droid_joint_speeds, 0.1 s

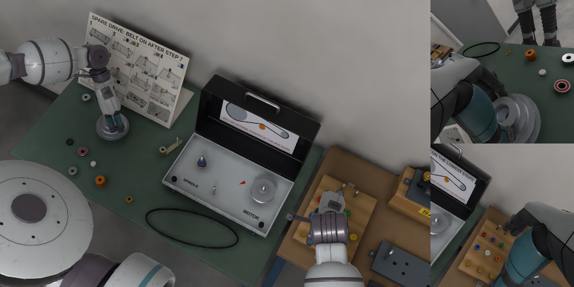R joints -7 74 19 125 61 -70 31, 520 -472 1117, 0 0 -100, 100 0 0, 119, tips 21 -14 152, 30 130 154, 6 130 155. L joints 87 53 -107 79 128 -71 -110, 604 335 890, 0 -1 -100, 52 86 -1, 61, tips 21 -17 153, 34 -96 155, 9 -101 155. Torso joints 565. Base. Camera -144 -411 2537, 45 20 -87, 48 -88 5

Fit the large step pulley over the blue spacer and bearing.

[0.01, 0.01, 0.01, 0.02, 0.00, -0.01, 0.02, 0.00, 0.000, 0.000, 0.000, 0.000, 0.000, 0.000, 0.000, 0.000, 0.000, 0.12, -0.22, 0.02, 0.16, 0.02, 0.07, 0.28, 0.61, 0.000, 0.000, 0.000, 0.000, 0.000, 0.000, 0.000, 0.000, 0.000, -0.003, 0.000, 0.000, 0.00]
